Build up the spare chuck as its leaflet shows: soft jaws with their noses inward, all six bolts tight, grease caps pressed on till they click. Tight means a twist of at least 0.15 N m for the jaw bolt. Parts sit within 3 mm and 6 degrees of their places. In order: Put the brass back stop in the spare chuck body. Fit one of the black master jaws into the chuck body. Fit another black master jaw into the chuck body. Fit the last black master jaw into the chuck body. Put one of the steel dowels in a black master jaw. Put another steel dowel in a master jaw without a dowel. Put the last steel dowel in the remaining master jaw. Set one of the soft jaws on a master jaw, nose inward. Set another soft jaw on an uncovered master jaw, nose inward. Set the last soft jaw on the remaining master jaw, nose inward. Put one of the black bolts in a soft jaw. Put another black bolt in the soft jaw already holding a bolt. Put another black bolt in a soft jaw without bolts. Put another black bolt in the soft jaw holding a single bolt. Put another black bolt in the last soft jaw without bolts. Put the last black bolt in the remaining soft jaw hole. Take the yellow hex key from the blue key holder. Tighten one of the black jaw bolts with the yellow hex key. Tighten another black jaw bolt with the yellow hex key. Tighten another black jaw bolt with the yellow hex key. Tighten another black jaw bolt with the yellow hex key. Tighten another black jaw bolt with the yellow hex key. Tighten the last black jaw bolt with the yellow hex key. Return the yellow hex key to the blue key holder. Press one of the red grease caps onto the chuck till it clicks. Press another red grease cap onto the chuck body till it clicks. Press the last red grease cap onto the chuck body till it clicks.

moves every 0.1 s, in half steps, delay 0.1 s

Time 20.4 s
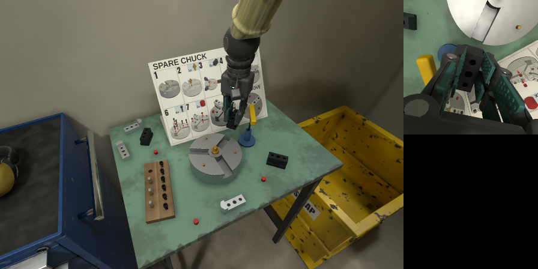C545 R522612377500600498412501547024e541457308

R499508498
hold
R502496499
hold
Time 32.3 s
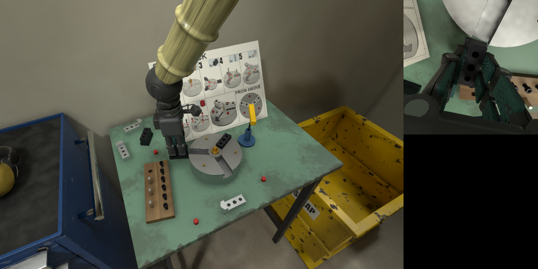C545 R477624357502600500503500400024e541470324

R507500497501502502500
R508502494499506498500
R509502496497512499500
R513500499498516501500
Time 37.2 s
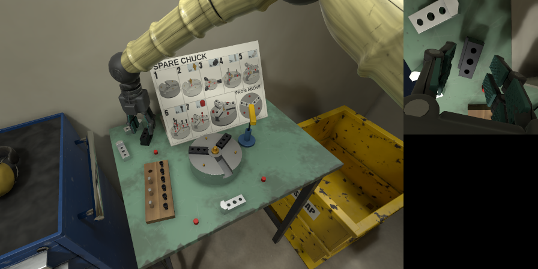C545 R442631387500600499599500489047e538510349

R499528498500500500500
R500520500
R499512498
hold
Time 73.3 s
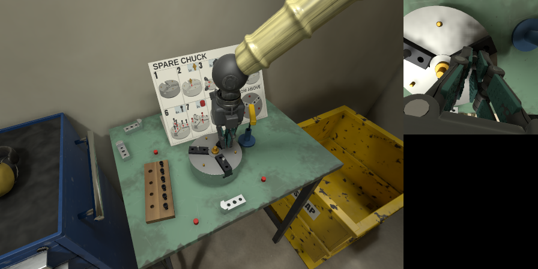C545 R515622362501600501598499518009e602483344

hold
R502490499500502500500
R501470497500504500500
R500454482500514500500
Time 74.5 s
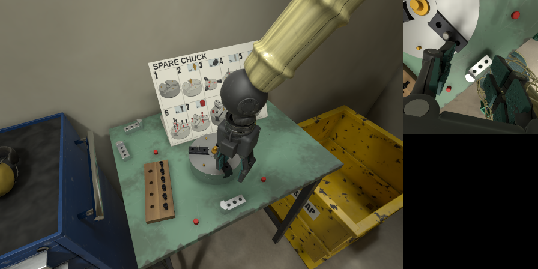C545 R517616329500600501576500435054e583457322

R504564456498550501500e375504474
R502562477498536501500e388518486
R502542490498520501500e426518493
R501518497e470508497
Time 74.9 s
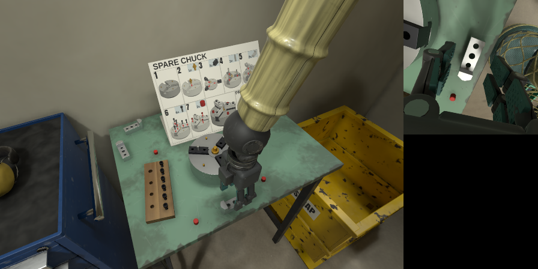C545 R518629319501600500545500411054e555456315

Re497502499
R502498499500500500500
R500500500500500500484
R498520501
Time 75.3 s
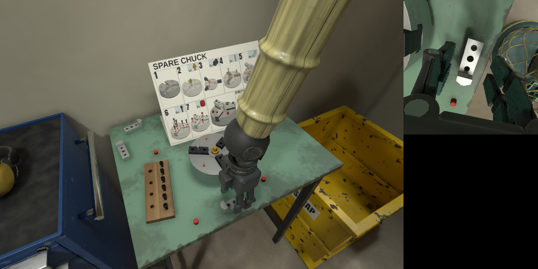C545 R519631318500600500542499409054e551457314

R500546500500502500500
R500548500
R498530501
R500512500
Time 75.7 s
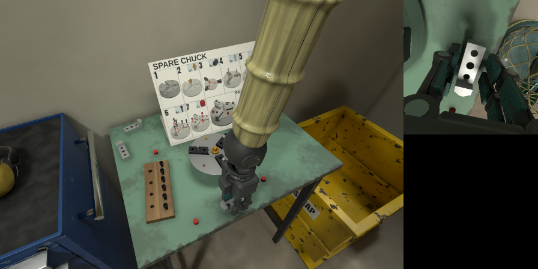C545 R519639318501600499542499409038e540462314

R502504499
hold
R497500499500500500462
hold
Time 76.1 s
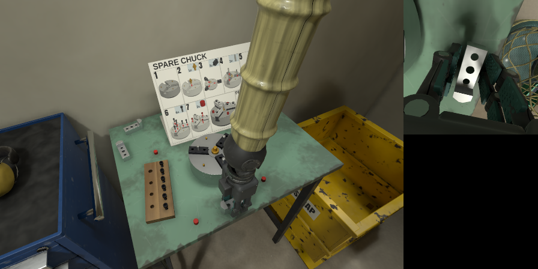C545 R519640318500600500542500409038e536463313

hold
hold
hold
hold
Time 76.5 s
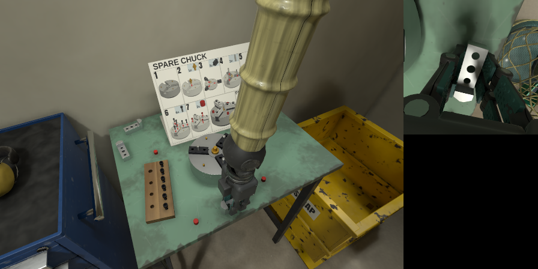C545 R519640318500600500542499409026e536463313

R501476502500498500500
R502448504500494500500
R501422511500486500500e626454510
R500406520500480500500e651458511
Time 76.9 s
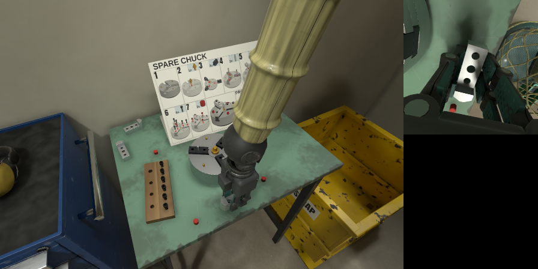C545 R519633319501600500545500411026e545459314

R495404537500478500500e668478525
R494416558500474500500e658500532
R493438579500472500500e627524540
R489456594500472500500
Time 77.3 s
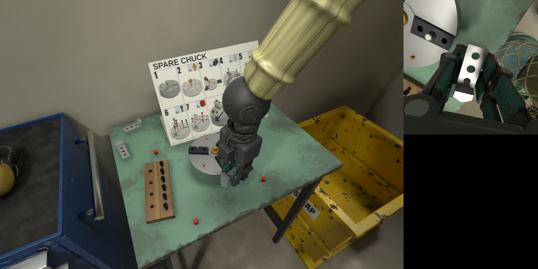C545 R518614329500600500560500420026e578454318

R488476601501472497500
R487490605502472499500
R487500605502474499500
R489508600502478499500e522552547
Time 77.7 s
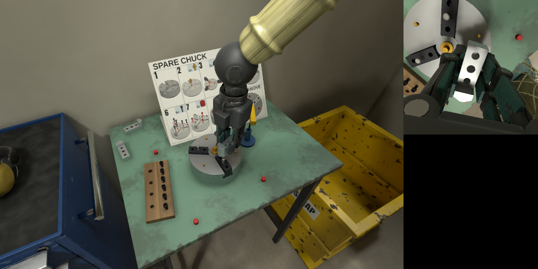C545 R515610351501600499576499435026e595463328

R491520575503486501500e507544539
R495528546501492502500
R496518520
R497506504
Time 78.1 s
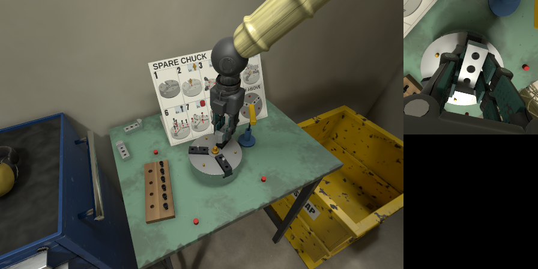C545 R514614365500600499582499443026e598473337

R499498498502500499500
hold
R499500498
R500504500
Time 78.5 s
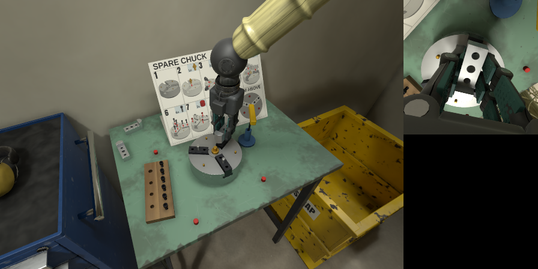C545 R514614365501600500582499443026e597473338

R500508500
R500510500
R500512500
R500510500
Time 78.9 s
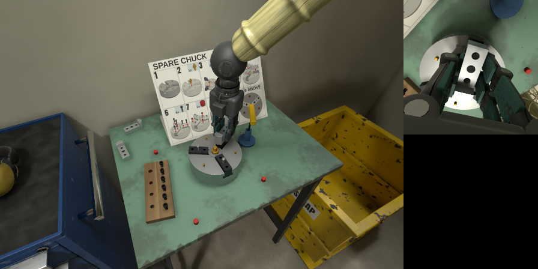C545 R514616365501600500582499443026e596474338

R499510498
R499510498
R499510498
R500510500
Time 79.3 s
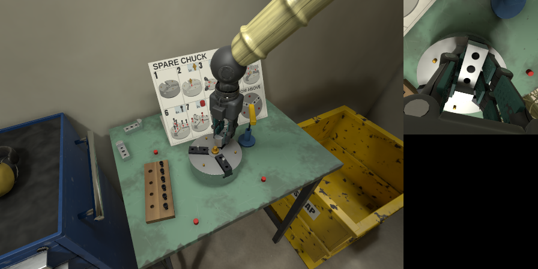C545 R514619365501600500582499443026e594475339

R500510500
R499508498
R499504498
hold
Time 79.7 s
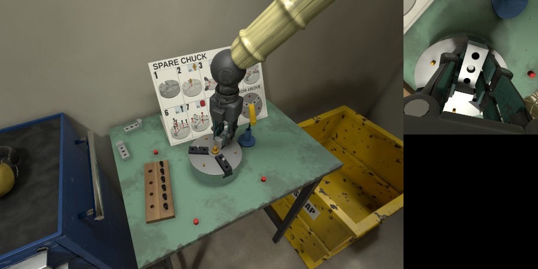C545 R514621365501600499582499443026e593476340

hold
R500500500
hold
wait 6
R500500500500500500512
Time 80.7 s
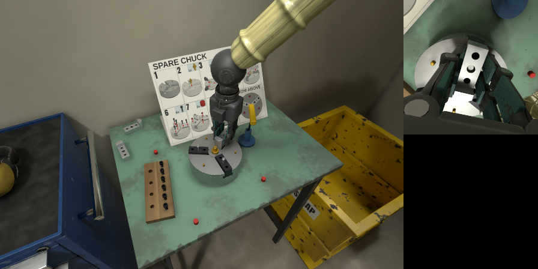C545 R514621365501600499582499443026e594476340

hold
hold
hold
R499498498
R499484498
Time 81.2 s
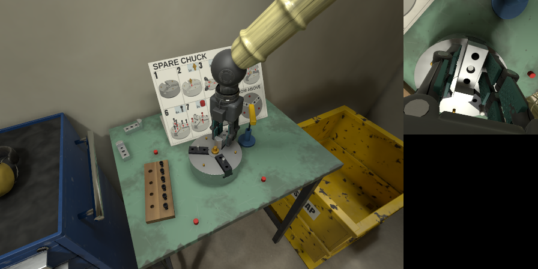C545 R514621365501600499582499443038e594476340

R497466499
R491440500500502500500
R478416501500504500503
R453422502500506500500
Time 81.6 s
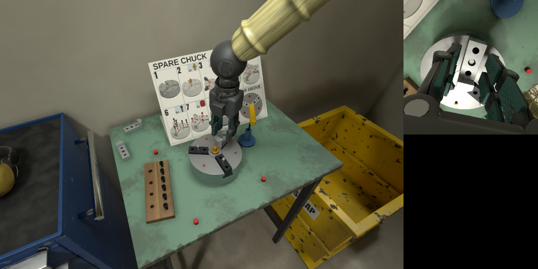C545 R513614366500600499582499442038e596473337

R420444504500508500500e455490494
R400476509500508500500
R392500511500508500500
R392514511500510500500
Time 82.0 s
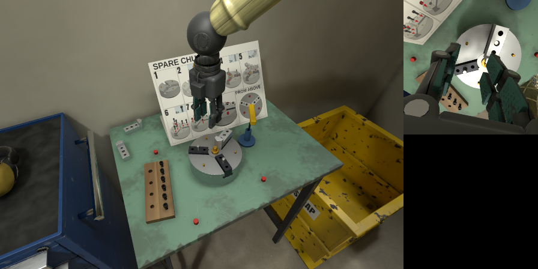C545 R498601367500600500578500438041e588470335

R392516509500512500500
R392516511501512502500
R394516514501512502500
R395516521501512502500e412542510
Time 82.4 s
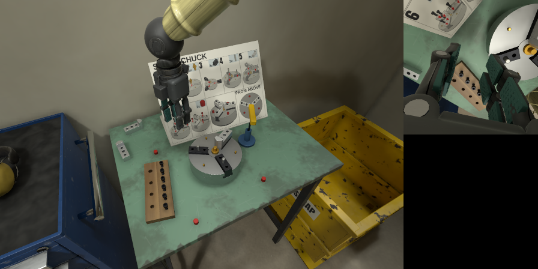C545 R475604369501600499573499432041e566474337

R395516525501512502500
R398518532501510502500
R401518539501510502500
R407516552501512502500
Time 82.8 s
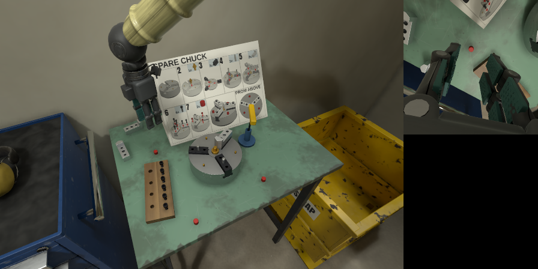C545 R452608374501600499567499426041e547484338

R415516564503512501500
R424524573503510501500
R430534577503510501500
R444554568501510502500
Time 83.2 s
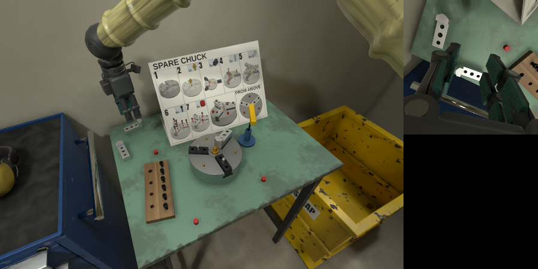C545 R434611387501600499561499421041e530499340

R457576553501508502500e450602512
R474582534503506501500e465586510
R488570517
R499542507
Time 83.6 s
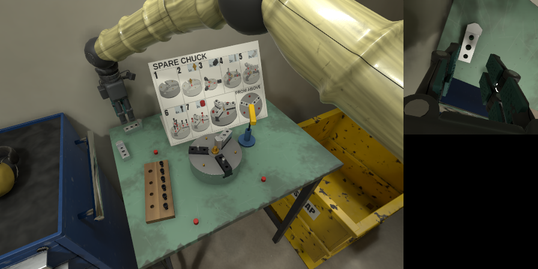C545 R424626398501600498556498417041e518520342

R501516502
hold
R500500500
R500502500500502500496
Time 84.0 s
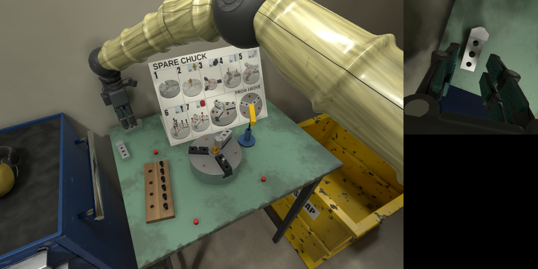C545 R423631399501600499556499417041e517524342

R500524500
R499554498500500500500
R499558498
R500538500
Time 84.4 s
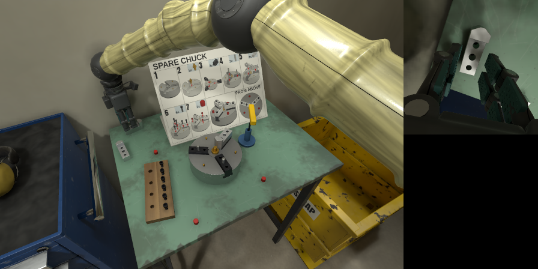C545 R423637399501600499555499417037e516528342

R500512500
R502502499
R500500500
R500502500500500500463
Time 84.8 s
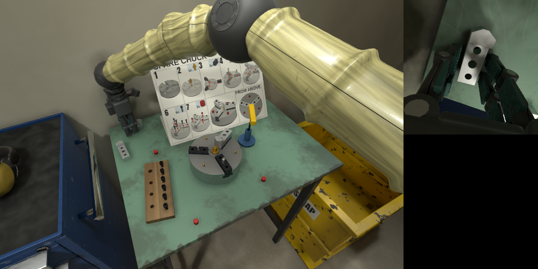C545 R423642399501600499555499417037e515531342

hold
hold
R500498500
hold
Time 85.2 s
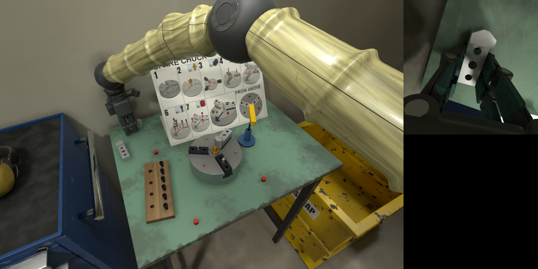C545 R423642399501600499555499417026e515531342

hold
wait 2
R504474494500502500500
R512452483500506500500
R529436458500510500500
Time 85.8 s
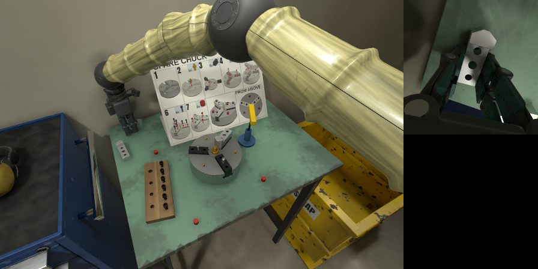C545 R423640399501600499555499416026e516529342

R543438431500516500500e545394492
R552448418500520500500
R557460414497522499500
R564468415497524499500
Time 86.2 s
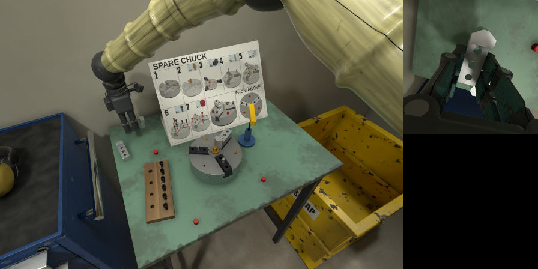C545 R432628386500600501545501411026e524507340

R568470419499526498500
R578470426497528499500
R584470434497528499500e550420470
R593470448497528499500e554426473
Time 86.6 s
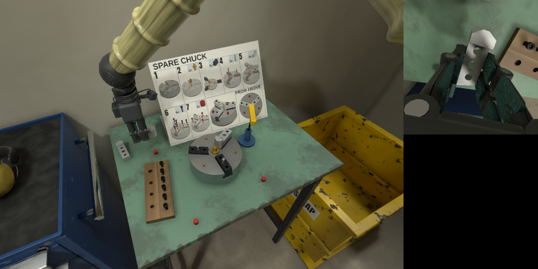C545 R446621369500600501527501404026e533486333

R597470457499528498500e554430470
R602470468499526498500e560436472
R605474475497524499500e562442473
R607478483497522499500e564450477
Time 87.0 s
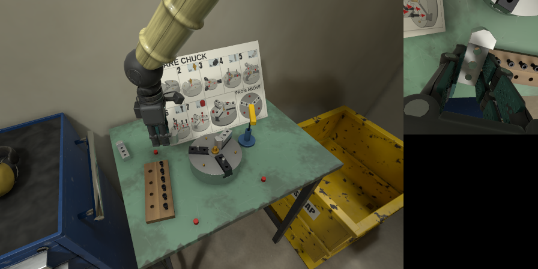C545 R467615360500600501507501400026e545470326

R603488485499518498500e559458479
R578506488499514498500e537478489
R549522492499508498500e513496499
R523520498e499504503
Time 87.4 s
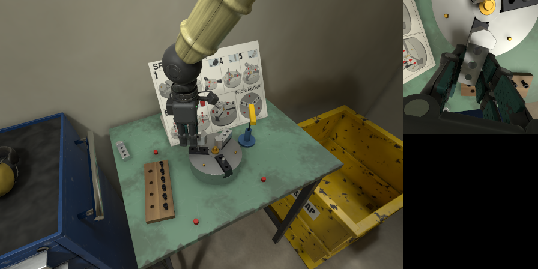C545 R488613356499600500493500400026e558462322

R506508499499502498500e496502502
Re498500501
hold
hold
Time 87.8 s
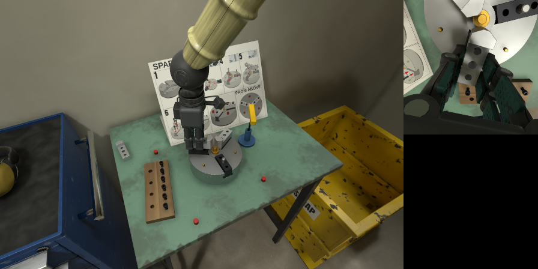C545 R491615356500600499491499400026e558462323

R499502503
R499506503
R499508503
R500510500
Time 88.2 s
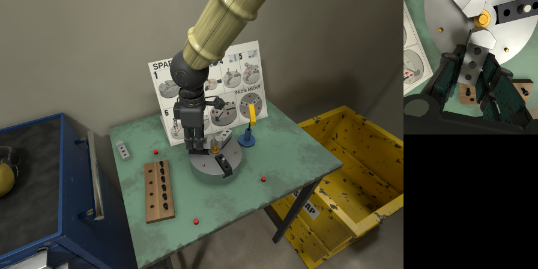C545 R491616356500600499491499400026e557463323

R500510500
R499510498
R499510498
R500510500
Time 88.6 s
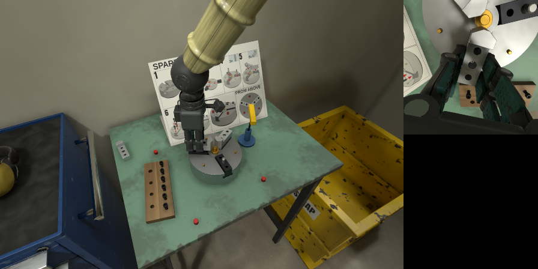C545 R491618356500600499491499400026e556464324

R500510500
R499510498
R499508498
R499498498
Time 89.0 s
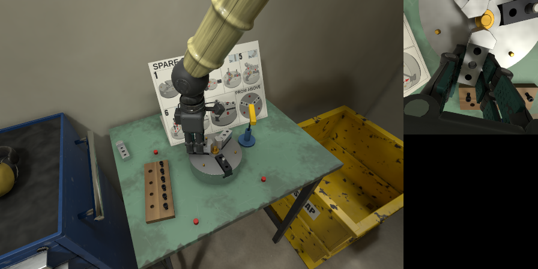C545 R491621356500600499491499400026e554465325

hold
hold
hold
hold
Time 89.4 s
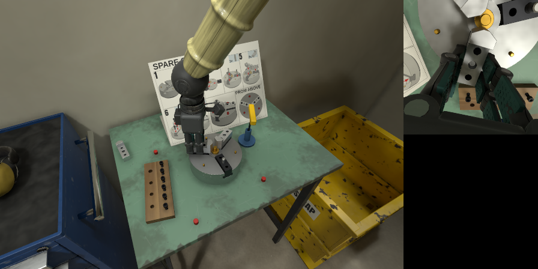C545 R491621356500600499491499400026e554465325

hold
R500500500500500500512
hold
hold
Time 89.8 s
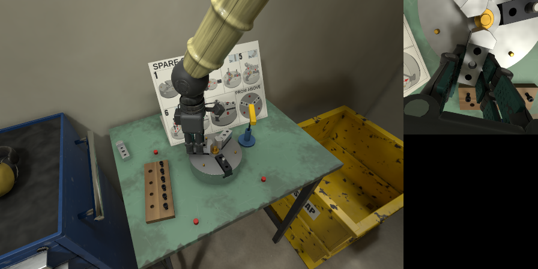C545 R491621356500600499491499400029e554465325

hold
hold
R500486500
R498466501500502500500
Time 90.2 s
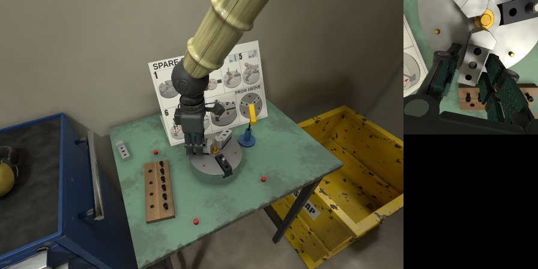C545 R491621356500600499491499400038e554465325

R473460504500508500500
R436468510500518500516
R408484516500530500500
R396496518500536500500
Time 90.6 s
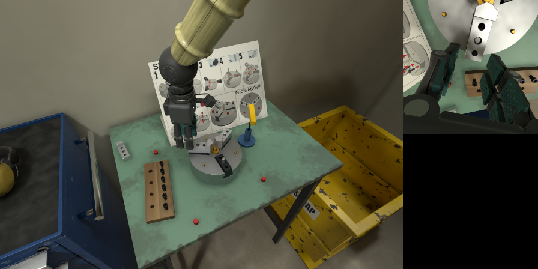C545 R482613358500600499481499402051e553463322

R394504519500542500500
R397506520500546500500
R396510518500548500500
R396514518501548502500
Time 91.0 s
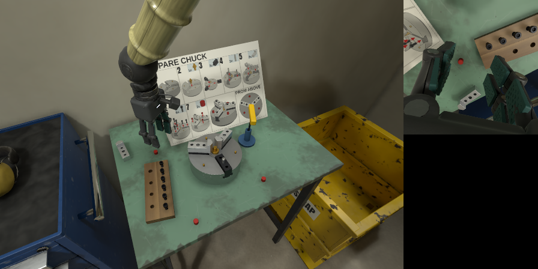C545 R459614362501600499451500413054e534469319

R397518520501548502500
R398524519501548502500
R403536519501544502500e421568491
R409548518503538501500e428576496
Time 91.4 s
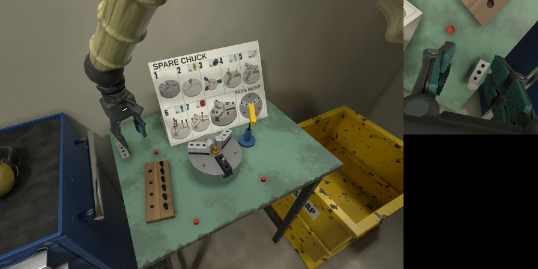C545 R437619366501600499423500436054e514481315

R432556514503530501500e440572499
R460556508501520502500e459556502
R486540504501510502500
R499516503
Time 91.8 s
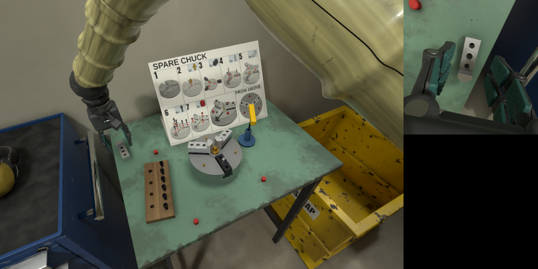C545 R424630369501600499412501452054e501496314

hold
hold
R502502499500500500484
R504510500500492500500
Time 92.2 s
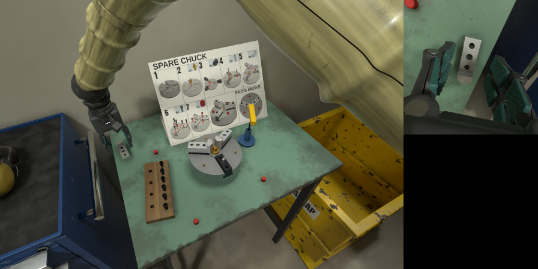C545 R424631369501600500412500453054e500497315

R506520499500486500500
R504534500500490500500
R502544499500496500500
R500538500
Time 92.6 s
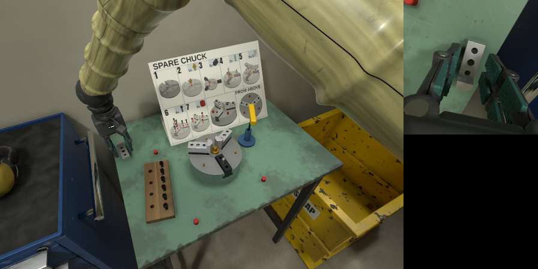C545 R425637369501600499415500447038e500499316

R500522500
R500508500
R500502500
R500500500
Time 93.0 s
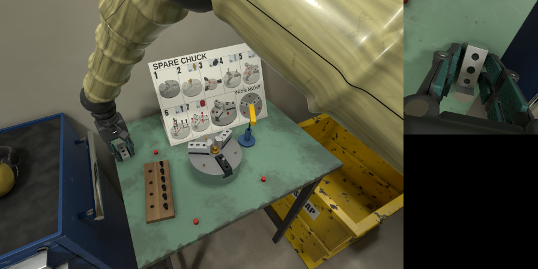C545 R425641369501600500415500447038e499503317

R500500500500500500462
hold
hold
hold
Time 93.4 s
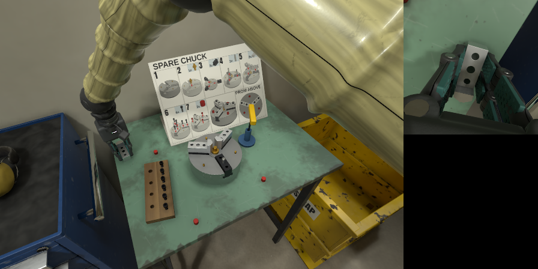C545 R425641369501600500415500447026e499503318

hold
hold
R507478497
R518458492
R542442481
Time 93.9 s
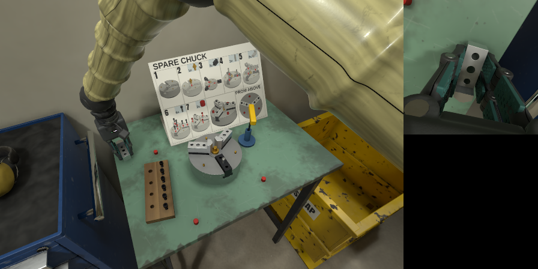C545 R426639369501600500415500447026e500502317

R565440469500502500500
R579444465500504500500
R586452462
R589458463499504498500
